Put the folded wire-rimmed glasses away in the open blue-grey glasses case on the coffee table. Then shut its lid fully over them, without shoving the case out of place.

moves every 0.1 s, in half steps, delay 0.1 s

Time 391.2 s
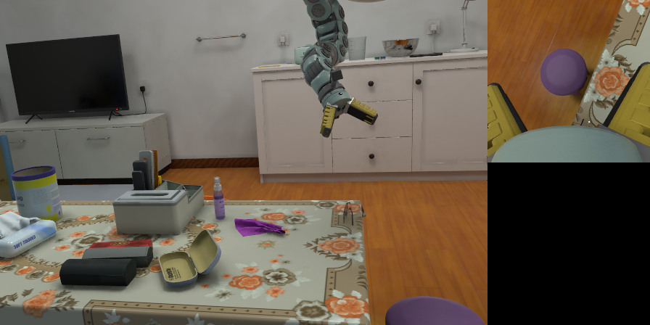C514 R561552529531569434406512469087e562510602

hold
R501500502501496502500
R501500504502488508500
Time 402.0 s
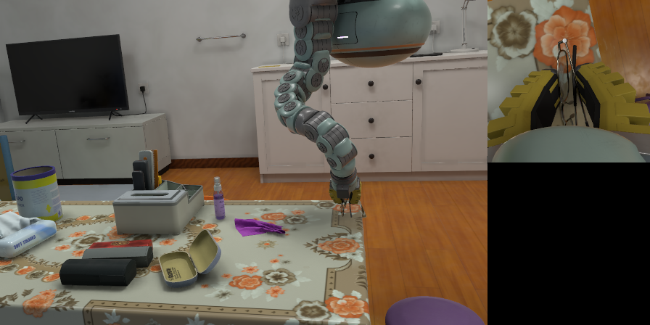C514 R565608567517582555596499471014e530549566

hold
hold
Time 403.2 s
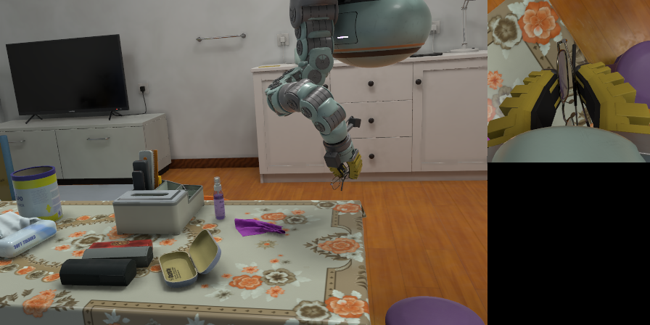C514 R562584548532587539578500437014e522536562

R474462437492540502500
R468468438492540502500
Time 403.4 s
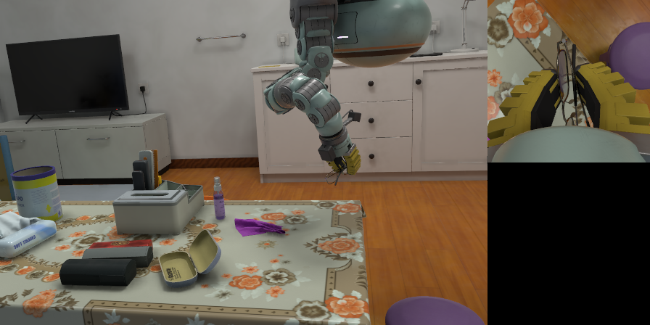C514 R560579542535588532568499427014e521534560

R466470439494540502500
R463472442493540504500
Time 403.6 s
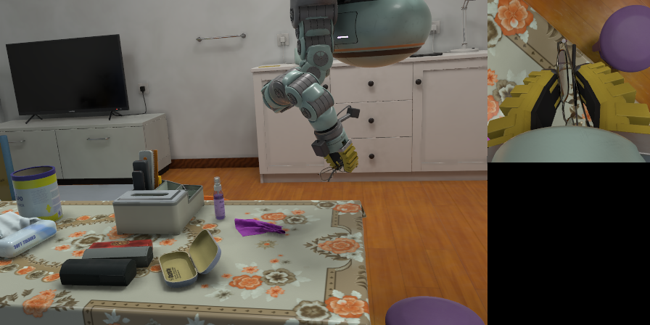C514 R557576536539589525558498418014e519532559

R461472442492540502500e483488492
R455470444492540502500
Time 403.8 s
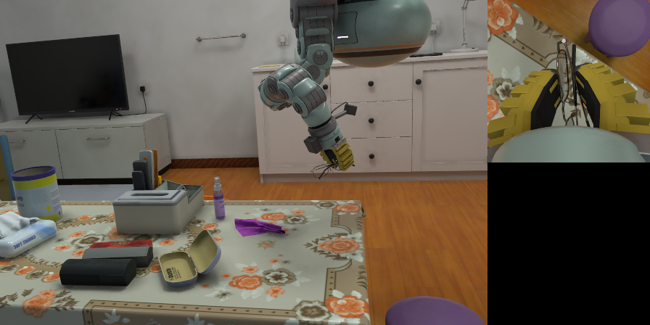C514 R553573530541590518546497411014e517530558

R451470443492540502500
R448472446492540502500
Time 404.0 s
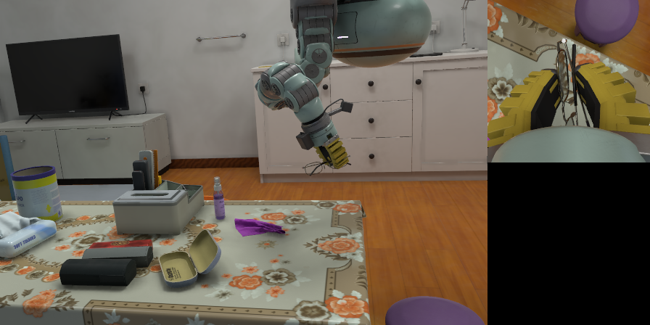C514 R549570524542590509533494406014e515529558

R446472448492540502500
R443470451492538502500
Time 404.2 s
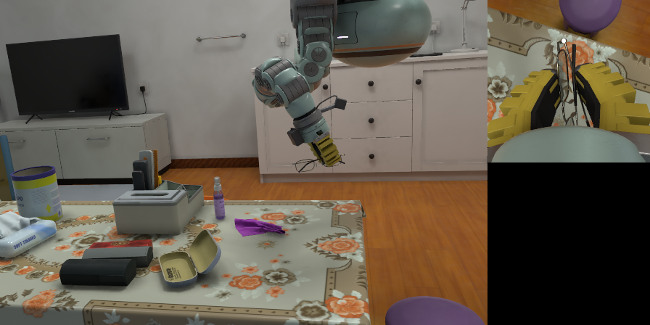C514 R544567518543590501519492402014e513527557

R439470452492538500500
R436472455492540500500
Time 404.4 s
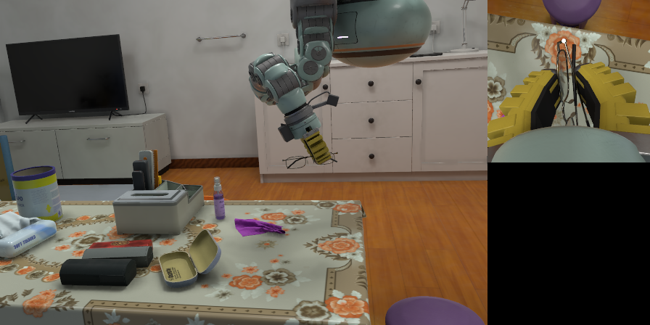C514 R538564513542591493506490401014e511525557

R434472458492540500500
R431470459492540500500
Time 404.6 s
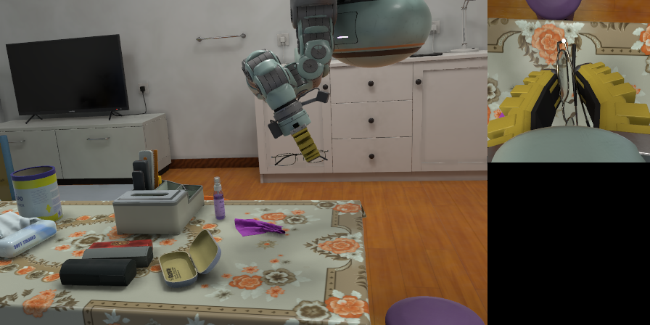C514 R532561509541590485492487401014e509523556

R427470460492540500500e479494493
R424472465492540500500e476498490
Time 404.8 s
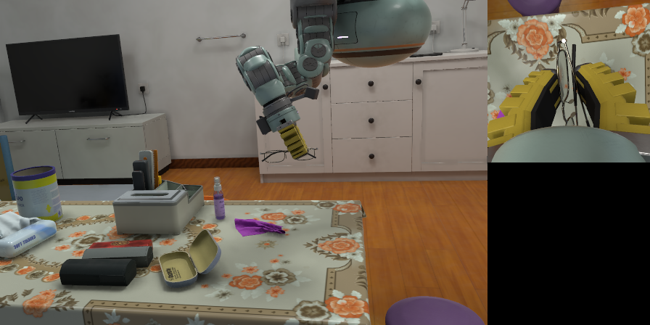C514 R525558505538590477479485404014e508521556

R420470466492540500500e479494491
R417472471492540500500
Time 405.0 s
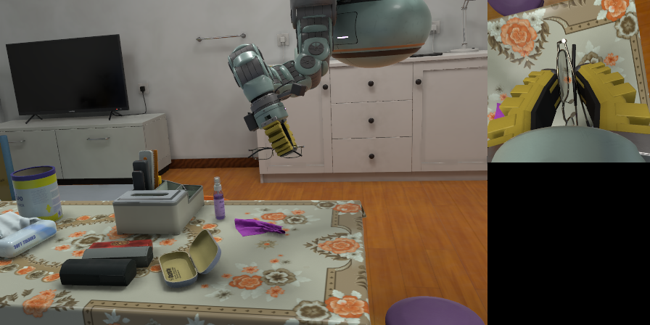C514 R517555501535589470465482408014e506521555

R416470473492540500500
R411470479492540500500
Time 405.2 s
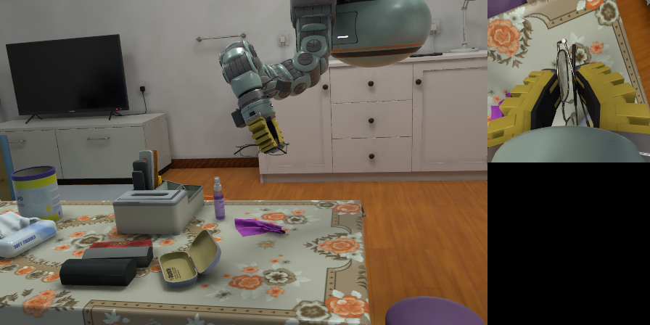C514 R509552497531588463453480414014e504519554

R412470481492538500500
R408470484491538498500e481480493
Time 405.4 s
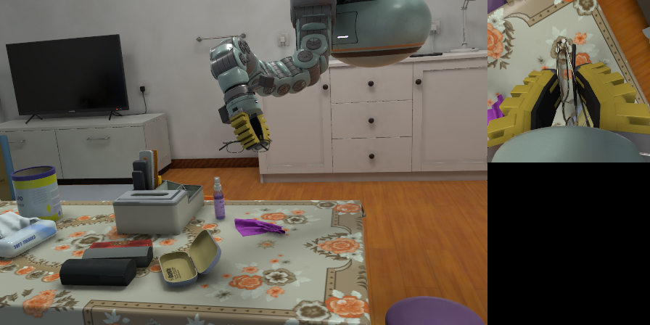C514 R500549495525587457441478422014e502517554

R407470486491540498500
R402468492491540498500
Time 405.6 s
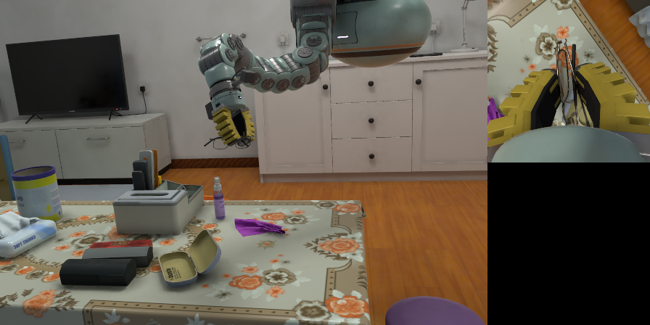C514 R491546493520585452432477431014e501514552

R401468496491540498500
R400470499491538498500
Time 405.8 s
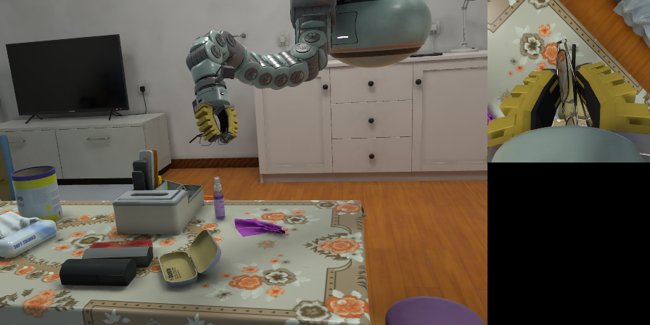C514 R482543492514584447422476442014e499511551

R403472502492536500500
R419474501492532500500
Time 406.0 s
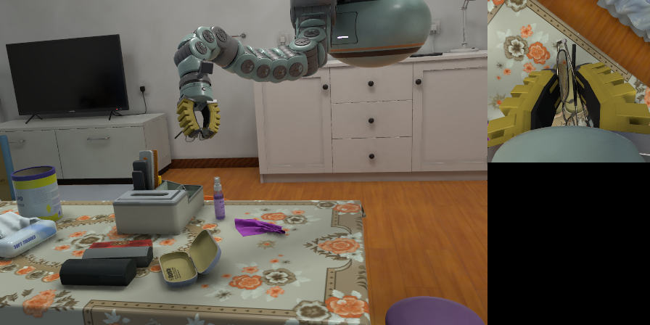C514 R472540492508582443415475453014e497507549

R438480502494524500500
R466490499496514501500
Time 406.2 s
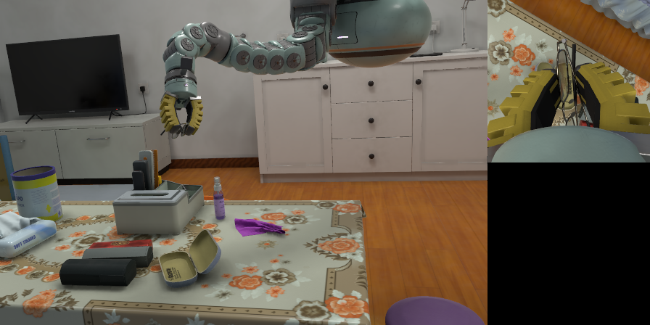C514 R463537492501580440410475464014e494503548

hold
hold
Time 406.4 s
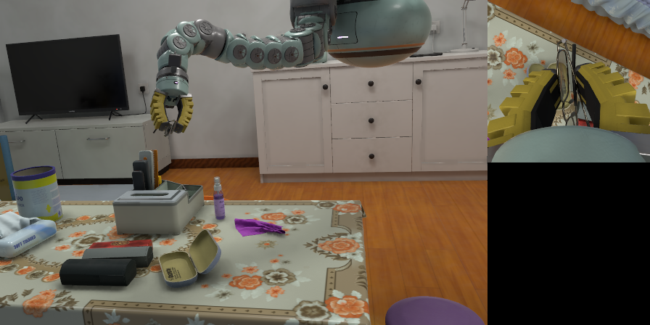C514 R459536492498579439408474470014e493501547

hold
hold
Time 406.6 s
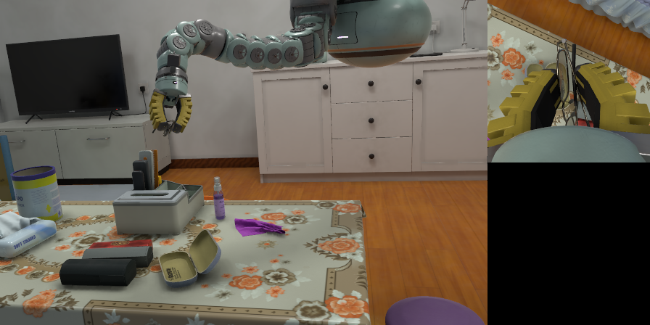C514 R459536492497579439408474470014e493501547

R500502500
R500508500e503502497
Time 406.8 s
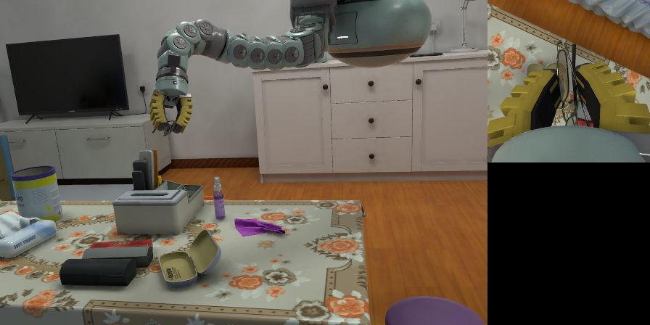C514 R459536492497579439408474470014e493501547

R500518500e503514497
R502530499e501528498
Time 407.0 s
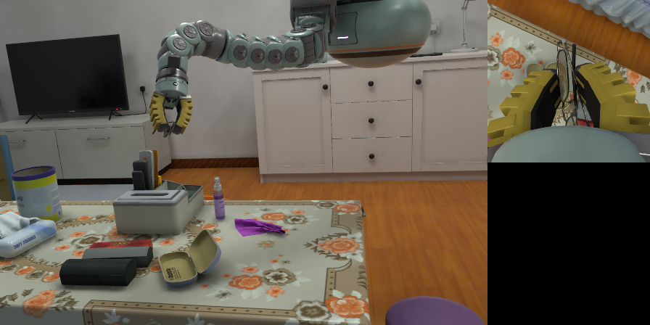C514 R459537492497579439408474470014e494502547

R501540502e500538500
R500548500e500544500
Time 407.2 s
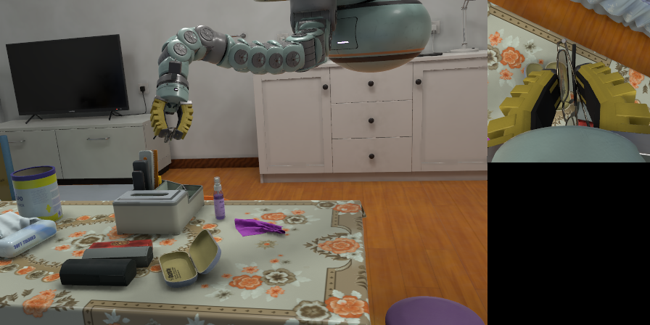C514 R459540492497579439408474470014e494504547

R500554500e500550500
R502548499e500546500
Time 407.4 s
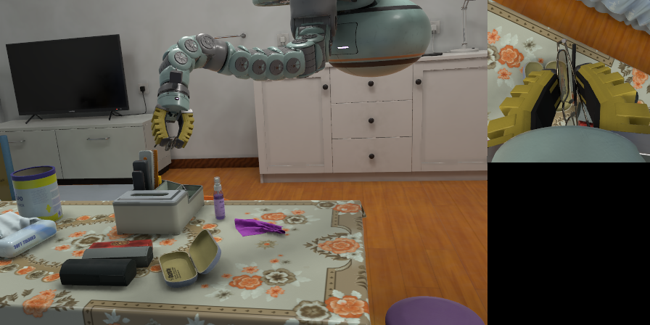C514 R459545492497579439408474470014e494509547

R500538500e500538500
R500536500e500538500
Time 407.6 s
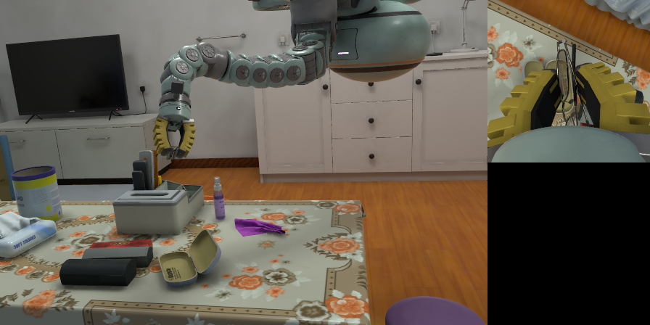C514 R459550492497579439408474470014e494513547

R498538501e500538500
R500540500e500540500
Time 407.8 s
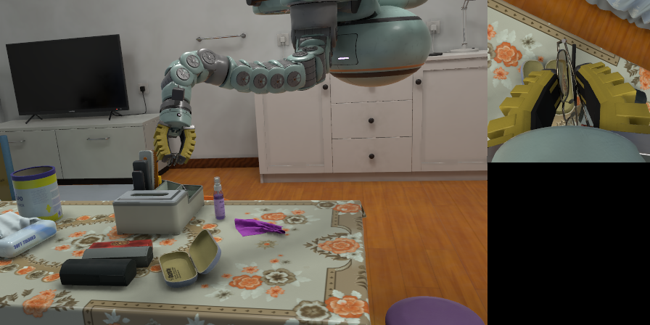C514 R459554492497579439408474470014e494517547

R500538500e499538498
R500542500e500542500
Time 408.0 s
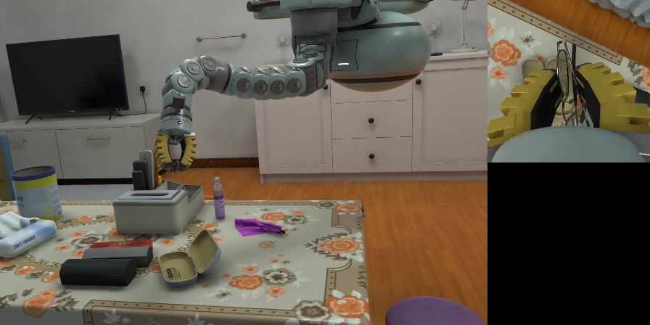C514 R459558492497579439408474470014e494521547

R500542500e500542500
R500540500e500540500
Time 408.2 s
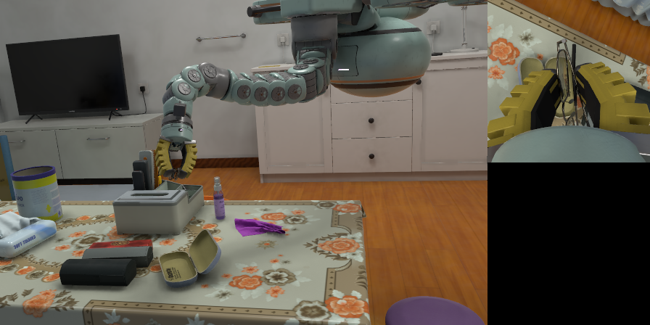C514 R459562492497579439408474470014e494525547

R500540500e500540500
R500542500e500542500
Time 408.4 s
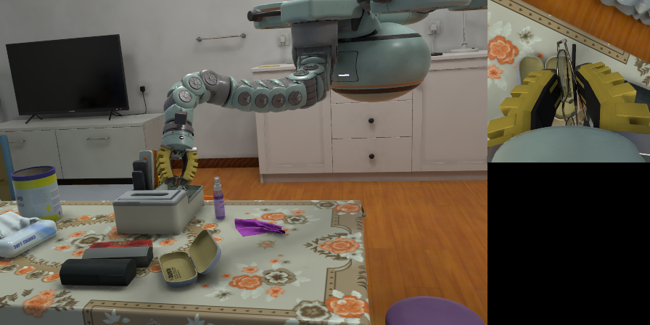C514 R459566492497579439408474470014e494529547

R500538500e500538500
R500536500e499536498
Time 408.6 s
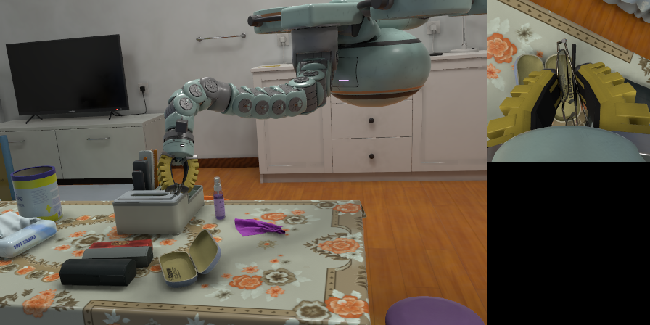C514 R459570492497579439408474470014e494534547

R500536500e500538500
R500540500e500542500
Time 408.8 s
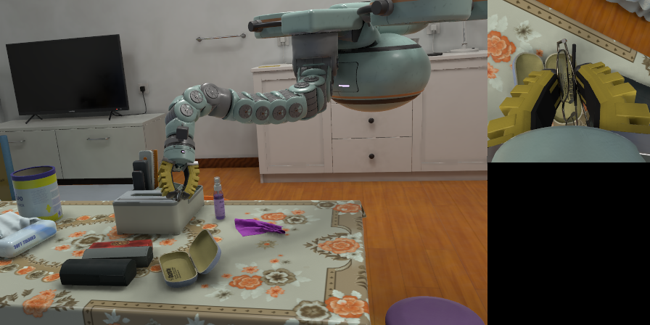C514 R459574492497579439408474470014e494537547

R500542500e498544501
R500540500e500540500
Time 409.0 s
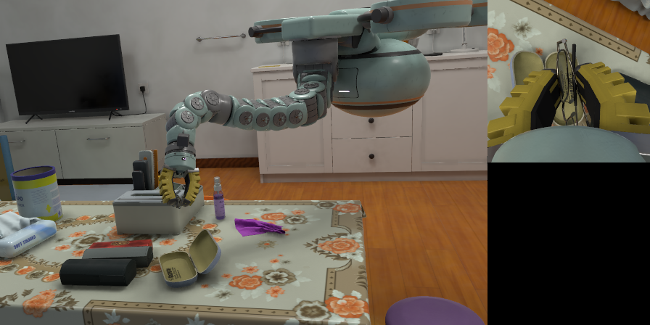C514 R459578492497579439408474470014e494541547

R500540500e500540500
R500540500e500540500
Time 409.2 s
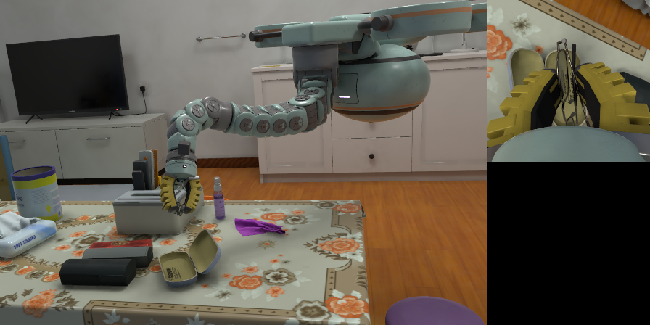C514 R459582492497579439408474470014e494546547

R500538500e500536500
R500532500e499532498
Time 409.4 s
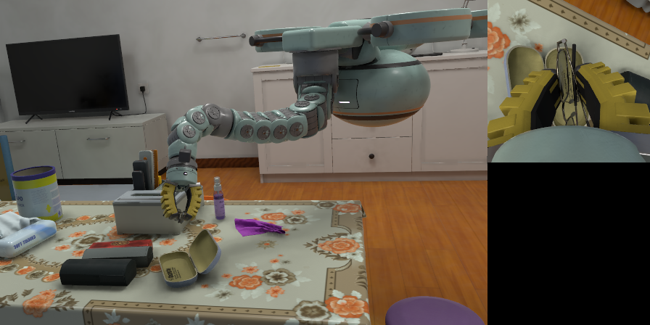C514 R459586492497579439408474470014e494550547

R500532500e499534498
R500534500e499536498
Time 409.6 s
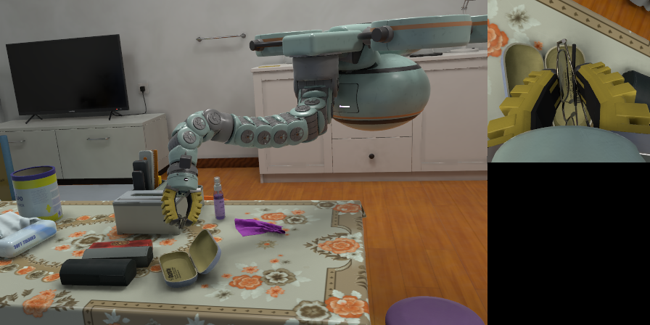C514 R459589492497579439408474470014e494553547

R500532500e499534498
R500524500e499526498
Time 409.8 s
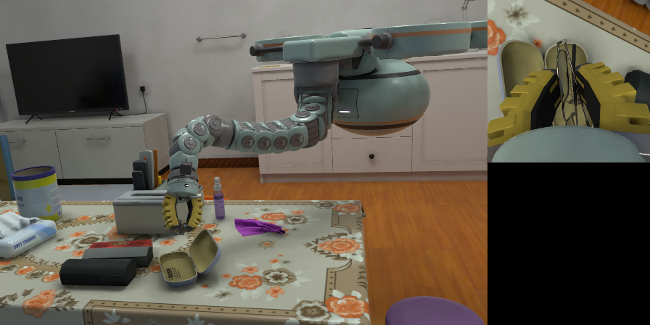C514 R459593492497579439408474470014e494557547

Re498518501
hold
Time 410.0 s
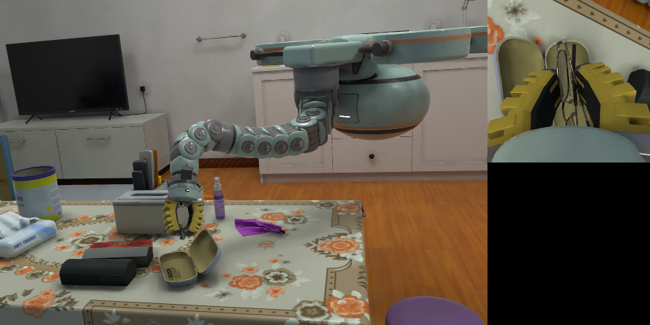C514 R459595492497579439408474470014e494560547

hold
hold
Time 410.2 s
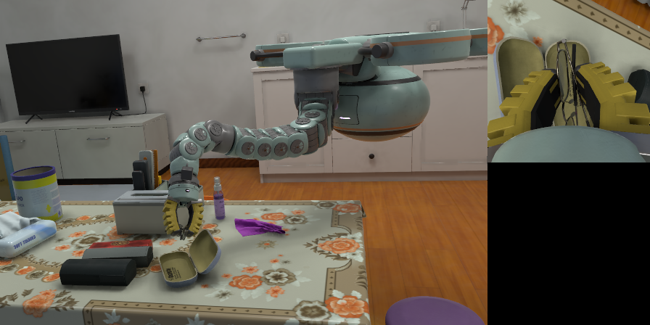C514 R459595492497579439408474470014e494561547

hold
R496520495
R493538491
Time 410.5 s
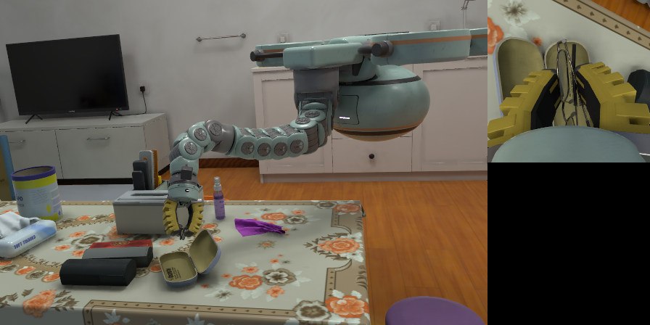C514 R459595492497579439408474470014e494560547

R492550488
R492550486499500498500
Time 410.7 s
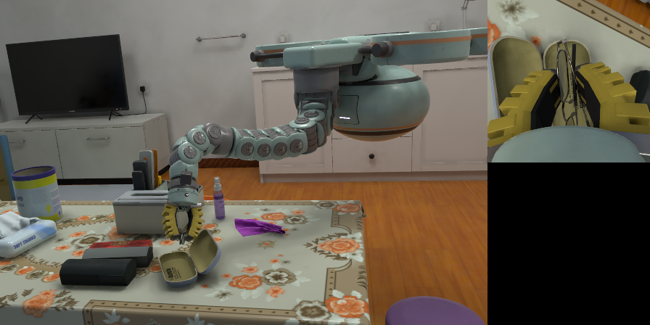C514 R458598491497579439408474470014e493562546

R492552488
R489550491
